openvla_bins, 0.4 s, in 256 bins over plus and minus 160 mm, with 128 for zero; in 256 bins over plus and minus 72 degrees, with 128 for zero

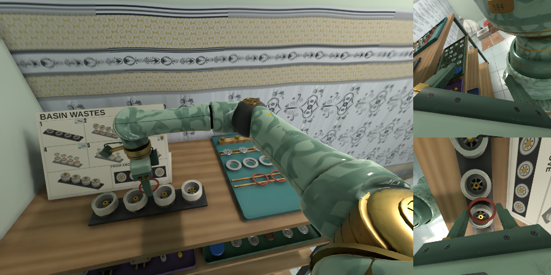R -181 144 527, 1 84 54, -31 -51 80, 61. L -141 433 291, 84 21 50, -6 95 -31, 110. Base. Head -43 33. Camera 504, 0 -84 -54

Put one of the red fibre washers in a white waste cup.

56 139 113 128 125 126 129 128 128 128 128 128 128 255 128 128 128 128 128
